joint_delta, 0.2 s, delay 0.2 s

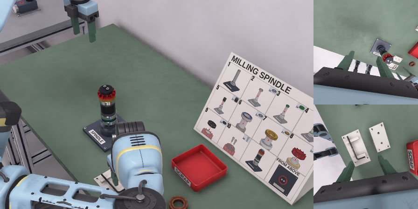R joints 124 60 -108 123 -93 65 -19, 436 -232 76, 7 21 -98, 99 -16 4, 71. L joints 145 28 -100 77 112 -97 59, 567 170 315, 0 -1 -100, 17 -99 1, 66. Torso joints 388. Base. Camera -9 -892 1006, 49 59 -64, 77 -64 1

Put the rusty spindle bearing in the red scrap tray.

R456628544408614391340500 L499500500500500500500500 B500500500
